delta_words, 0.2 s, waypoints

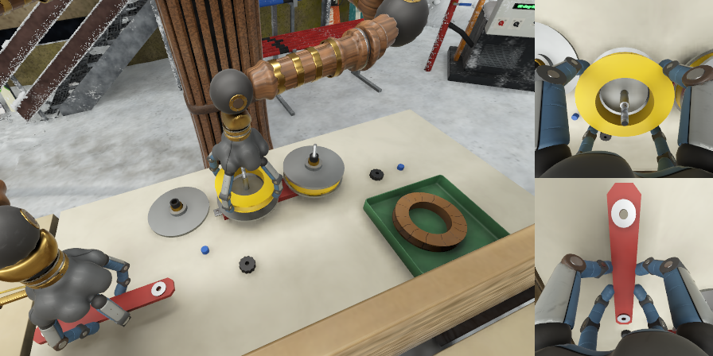R -364 562 179, 0 100 0, 42 0 91, 52, tips 0 -37 177, 34 3 176, 3 34 176, -34 -3 176. L -91 530 488, -3 100 9, 42 -7 91, 157, tips 0 90 180, 88 1 179, 0 -87 179, -89 1 179. Base. Camera 627, -4 73 69, 100 6 0

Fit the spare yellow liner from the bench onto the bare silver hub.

R up 1 close 15t502518491i479480489m481479488r520519490 L down 2 tipaway 0 close 15t500482501i465499499m500532499r536498499 B500500500
